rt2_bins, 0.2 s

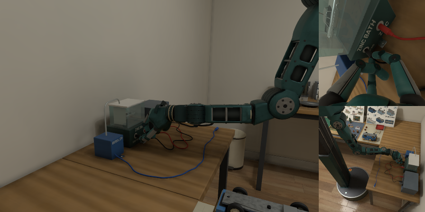R 635 -10 46, 68 -16 -71, -69 16 -70, 17, tips 0 29 106, 9 5 151, -9 5 151. Base. Camera 372 749 354, 24 -94 -23, -97 -25 -1

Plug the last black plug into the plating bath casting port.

0 128 128 128 128 128 128 250 128 128 126 141 136 134 114 136 134 128 128 128
